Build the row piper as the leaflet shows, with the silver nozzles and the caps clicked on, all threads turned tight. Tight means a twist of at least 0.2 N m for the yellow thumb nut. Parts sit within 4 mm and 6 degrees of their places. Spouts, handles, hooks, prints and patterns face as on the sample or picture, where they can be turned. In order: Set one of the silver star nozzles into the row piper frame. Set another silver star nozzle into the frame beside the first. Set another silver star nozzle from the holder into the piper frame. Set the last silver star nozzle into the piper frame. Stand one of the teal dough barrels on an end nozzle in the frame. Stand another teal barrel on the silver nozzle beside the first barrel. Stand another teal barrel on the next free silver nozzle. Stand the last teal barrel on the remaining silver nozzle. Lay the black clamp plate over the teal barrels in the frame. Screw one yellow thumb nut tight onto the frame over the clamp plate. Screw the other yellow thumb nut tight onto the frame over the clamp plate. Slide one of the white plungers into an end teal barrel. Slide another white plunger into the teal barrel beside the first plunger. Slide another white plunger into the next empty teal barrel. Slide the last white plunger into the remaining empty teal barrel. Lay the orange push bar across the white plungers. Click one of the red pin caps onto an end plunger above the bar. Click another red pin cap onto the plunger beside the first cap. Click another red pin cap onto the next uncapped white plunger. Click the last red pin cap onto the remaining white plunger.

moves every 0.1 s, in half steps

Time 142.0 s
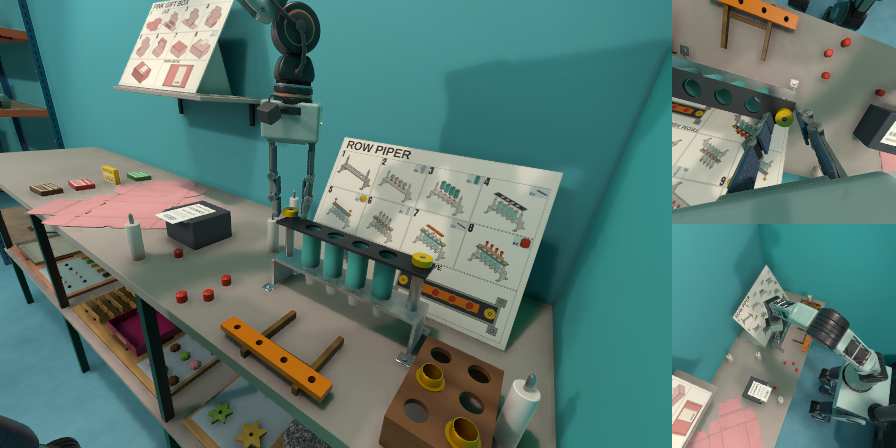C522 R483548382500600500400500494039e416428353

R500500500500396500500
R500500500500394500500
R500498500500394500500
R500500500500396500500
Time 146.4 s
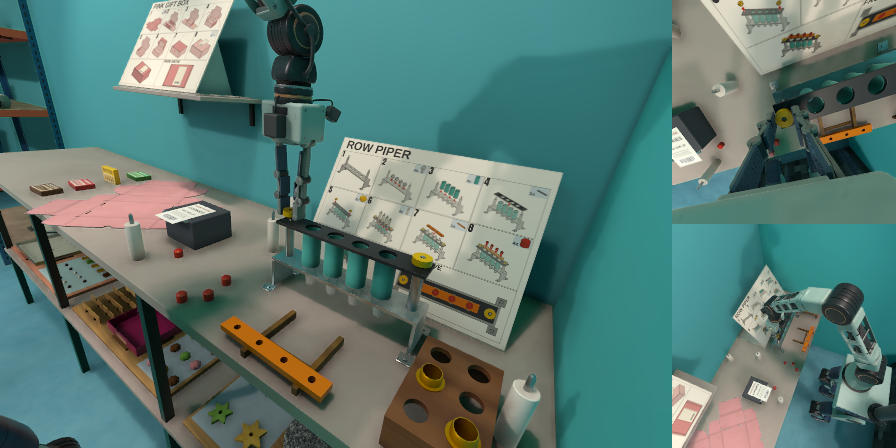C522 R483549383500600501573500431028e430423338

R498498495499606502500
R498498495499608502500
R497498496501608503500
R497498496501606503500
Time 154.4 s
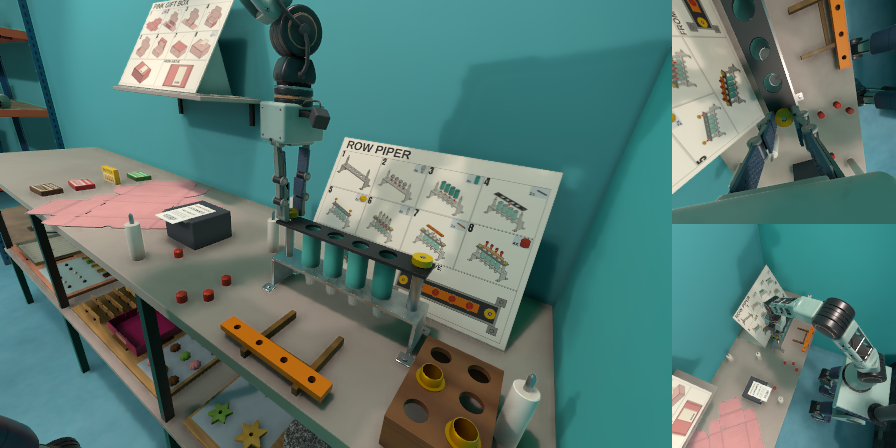C522 R483549382500600500431500428028e421425348

R498498499500606500500
R498498499500606500500
R498498499500602500500
R500498500500602500500
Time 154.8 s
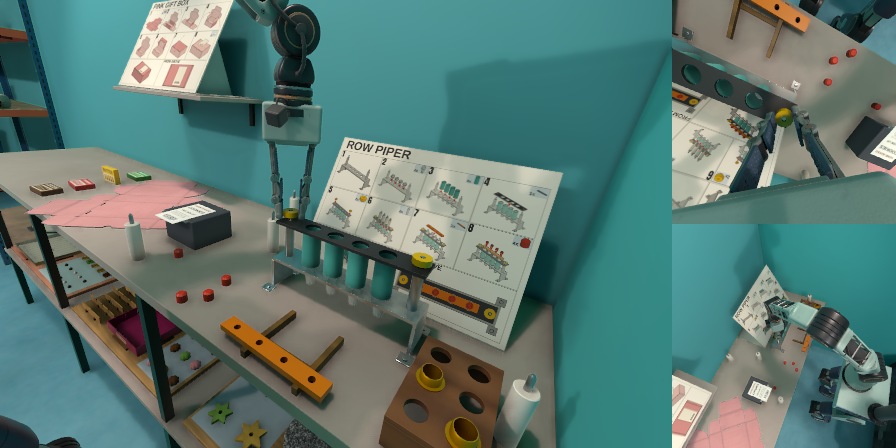C522 R483549382500600500400500499028e416428353

R500498500500604500500
R500498500500602500500
R500498500502602501500
R500498500502590501500
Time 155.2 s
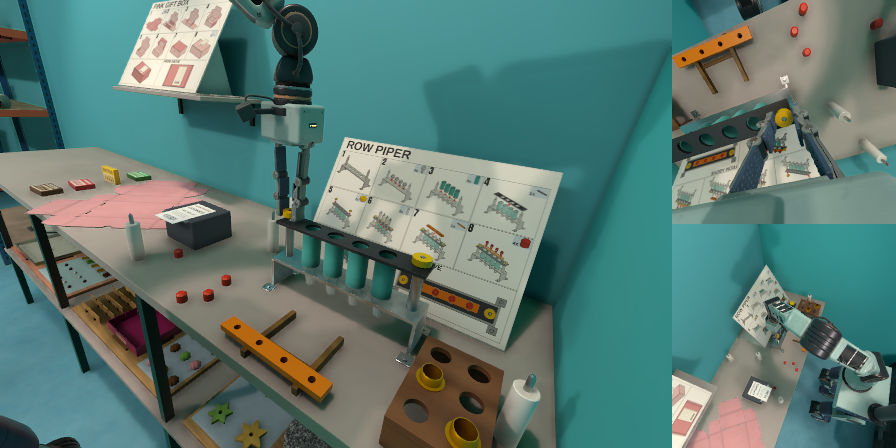C522 R483549382500600500428500569028e411432359

R500498500502574501500
R500498500500542500500
R500498500500514500500
hold
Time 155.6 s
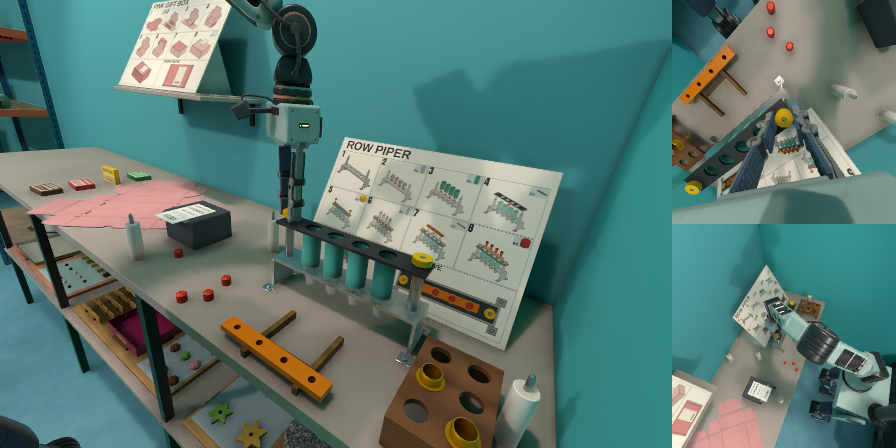C522 R483549382500600500448501586028e409434362

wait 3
R502496501
hold
hold
R500496500500470500511
R501496498500436500500
R501496498500414500500
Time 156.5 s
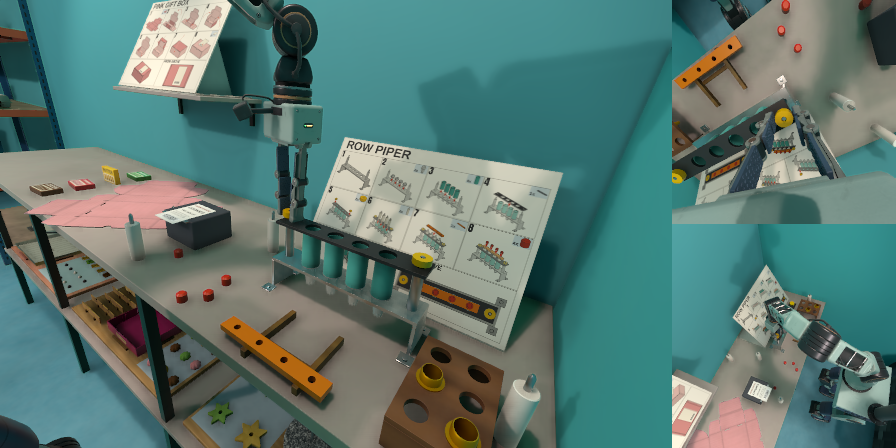C522 R483549382500600500435501576031e411432360

R500498500500404500500
R499500502500398500500
R500500500500396500500
R500500500500396500500
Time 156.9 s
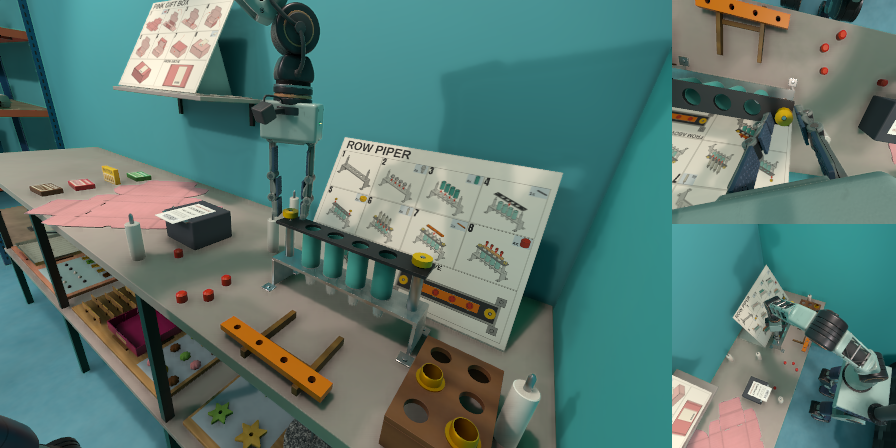C522 R483548382500600500400500504039e416428354

R500500500500396500500
R500500500500396500500
R500500500500398500500
R500500500500396500500
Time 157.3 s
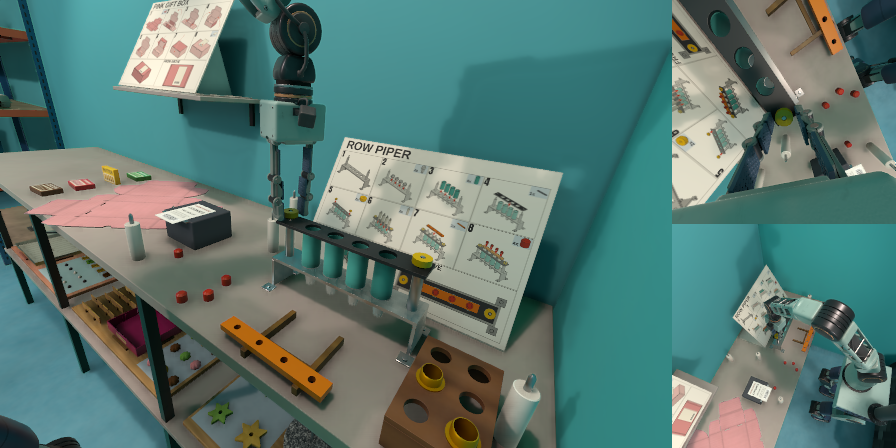C522 R483548382500600500427500432039e421425348

R500500500500396500500
R501500498500396500500
R501500498500396500500
R500500500500396500500
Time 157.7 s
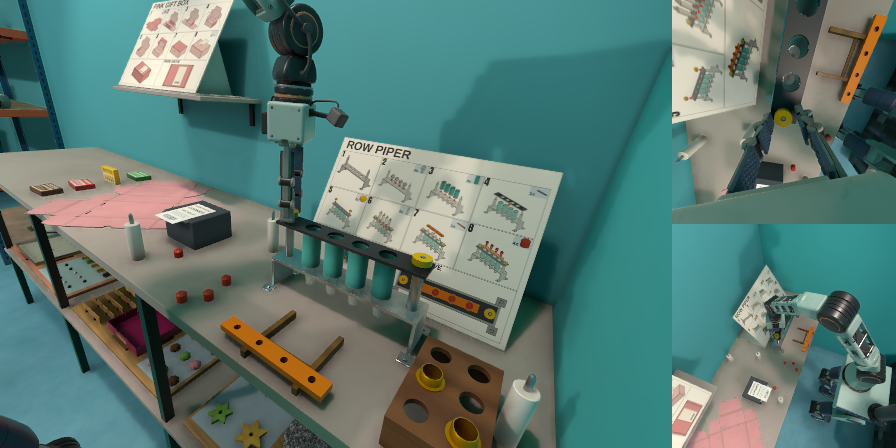C522 R483549382500600500487500401039e426424343

R500500500500396500500
R500500500500396500500
R500500500500398500500
R500500500500396500500
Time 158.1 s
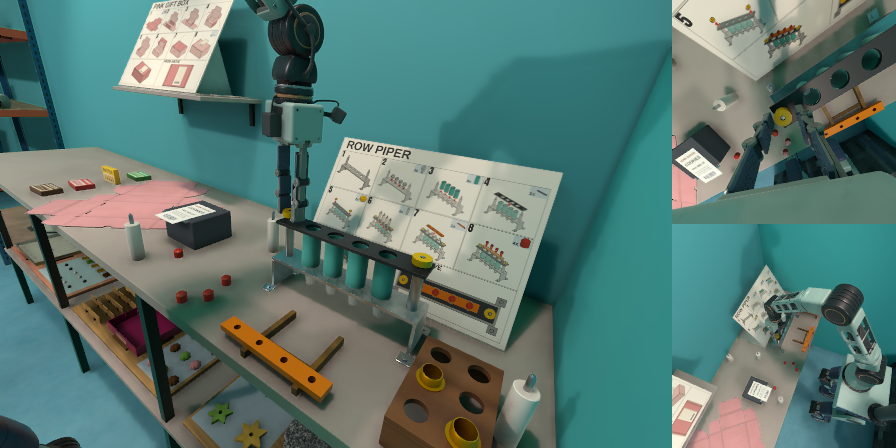C522 R483549382500600500568500427039e430423339

R500500500500396500500e512498486
R500500500501398498500
R500500500500396500500
R501500498498396499500
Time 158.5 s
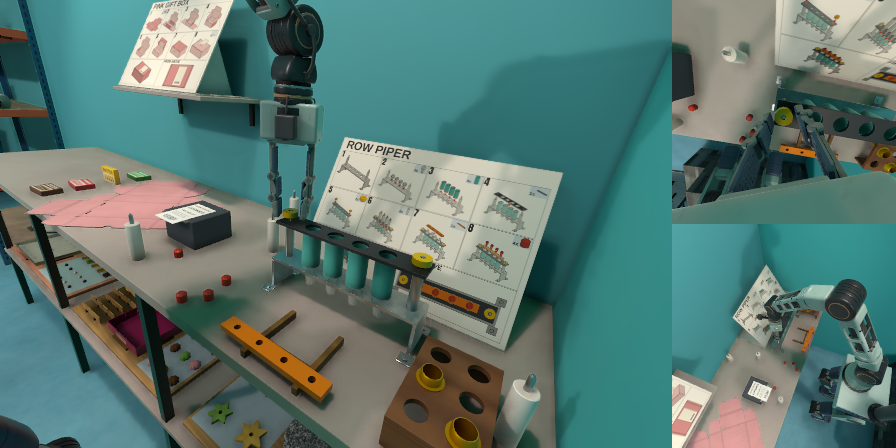C522 R483548382500600500600500498039e433423335

R501500498500396500500
R498500499500398500500
R500500500500398500500
R500500500500398500500
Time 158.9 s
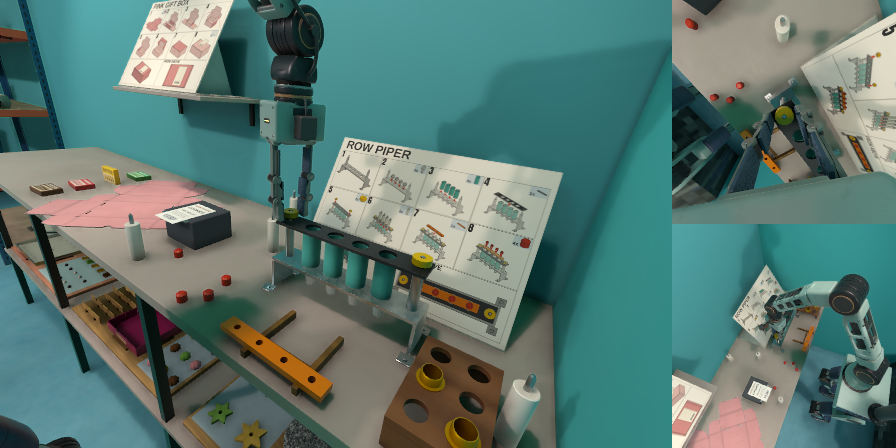C522 R483548382500600500572500569039e437423331

R500500500500396500500
R500500500500396500500
R500502500500396500500
R500502500500398500500
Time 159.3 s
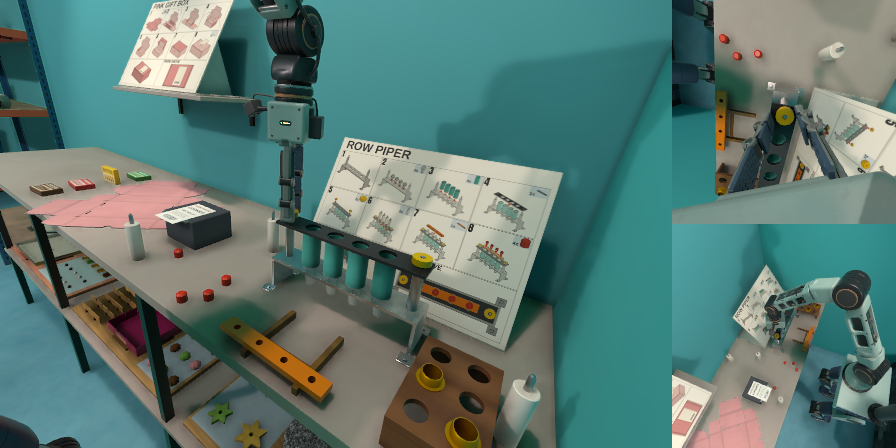C522 R483548382500600500502500600039e442424326

R498500499500398500500
R500500500500410500500
R500500500500432500479
R500500500500488500500
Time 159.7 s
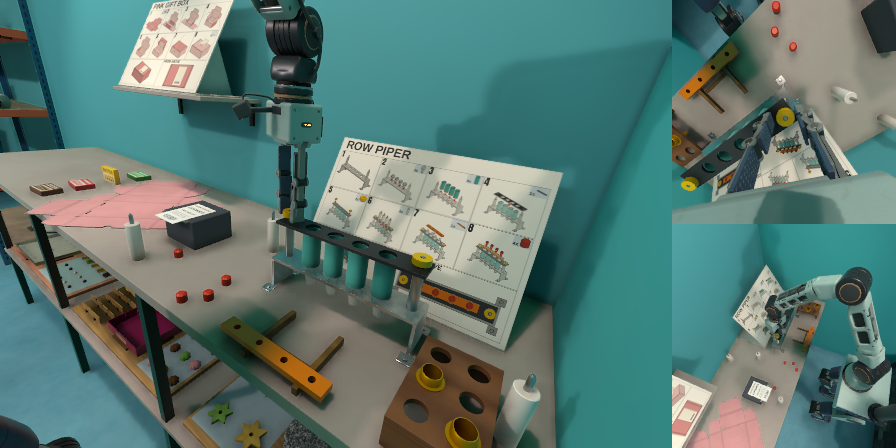C522 R483548382500600500440500580039e446425323

R500500500500546500500
R500500500500582500500
R504500497500600500500
R504500497500606500500
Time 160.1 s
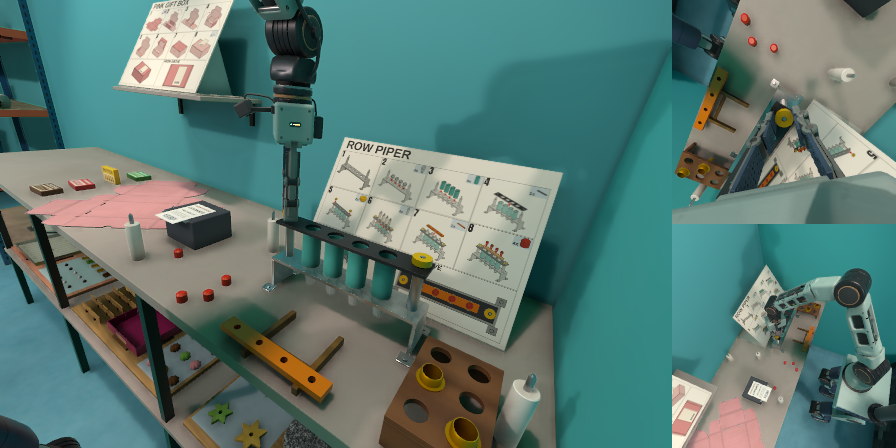C522 R482549383499600500486500599028e443424325

R505500496500608500500
R505500496498608499500
R505500496498608499500
R505498496500608500500
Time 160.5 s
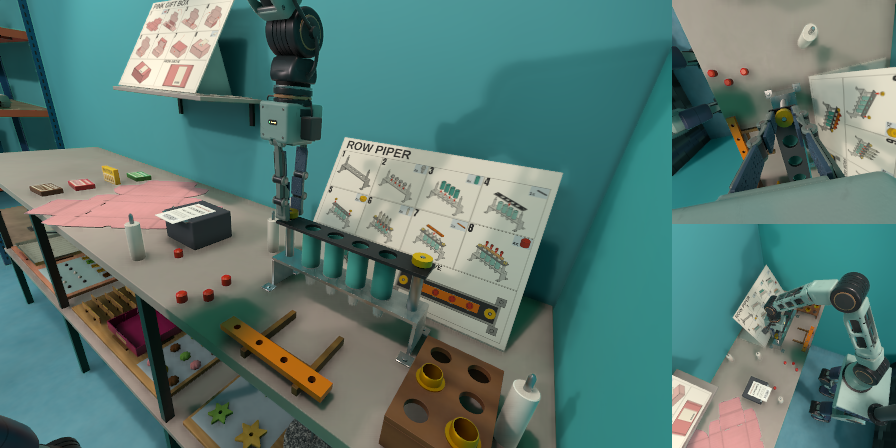C522 R482549383500600500561500579028e439423330

R503498495500606500500
R504498493498606499500
R503498495498606499500
R501498494500606500500
